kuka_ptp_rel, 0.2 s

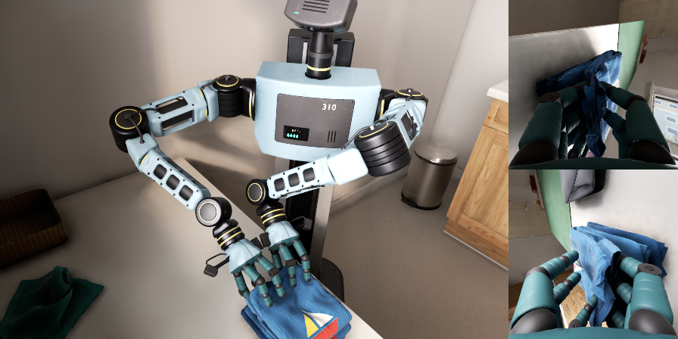R joints 81 56 -106 117 -144 19 45, 514 -60 77, 54 65 -54, -35 -41 -84, 38, tips 18 -27 131, 19 27 131, -19 27 131, -19 -27 131. L joints 100 -15 -123 96 -117 102 149, 443 -1 67, 70 47 -53, 43 31 85, 4, tips 18 11 130, 19 -9 130, -19 -9 130, -19 9 130. Torso joints 626. Base. Camera 1034 -28 759, -82 -11 -56, -15 99 3

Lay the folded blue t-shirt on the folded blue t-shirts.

R: PTP_REL {A1 0.47, A2 -0.26, A3 -0.05, A4 -0.05, A5 0.62, A6 0.19, A7 -0.18}
R: GRIP(47.0)
R: SET_thumb({thumb_x 0.0, thumb_y -3.2, thumb_z 0.0})
R: SET_index({index_x 0.0, index_y 2.9, index_z 0.0})
R: SET_middle({middle_x 0.0, middle_y 2.8, middle_z 0.0})
R: SET_ring({ring_x 0.0, ring_y -3.0, ring_z 0.0})
L: GRIP(0.2)
